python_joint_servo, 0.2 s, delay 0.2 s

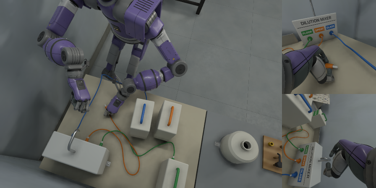R joints 93 1 -58 96 30 -75 -10, 564 161 1088, 65 -7 -76, 26 95 14, 12, tips 18 28 106, 18 66 107, 7 43 74, -10 40 66. L joints 18 49 -28 121 10 -43 70, 429 178 779, 17 -38 -91, -98 -17 -11, 12, tips 17 -28 106, 17 -67 108, 6 -44 74, -10 -40 66. Torso joints 433. Base. Camera 669 494 1840, -38 -17 -91, -51 86 5
right.servo_j([1.630, 0.025, -1.015, 1.676, 0.517, -1.318, -0.179])
right.gripper.move(0.012)
right.move_thumb(0.018, 0.028, 0.106)
right.move_index(0.018, 0.066, 0.107)
right.move_middle(0.007, 0.043, 0.074)
right.move_ring(-0.010, 0.040, 0.066)
left.servo_j([0.320, 0.859, -0.484, 2.104, 0.173, -0.755, 1.220])
left.gripper.move(0.012)
left.move_thumb(0.017, -0.028, 0.106)
left.move_index(0.017, -0.067, 0.108)
left.move_middle(0.006, -0.044, 0.074)
left.move_ring(-0.010, -0.040, 0.066)
torso.move(0.433)
base.move(0.000, 0.000, 0.000)

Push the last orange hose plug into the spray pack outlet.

right.move_thumb(0.018, 0.027, 0.106)
right.move_index(0.018, 0.066, 0.108)
left.servo_j([0.321, 0.858, -0.484, 2.103, 0.172, -0.754, 1.219])
left.gripper.move(0.005)
left.move_thumb(0.018, -0.031, 0.106)
left.move_index(0.019, -0.060, 0.108)
left.move_ring(-0.010, -0.040, 0.065)
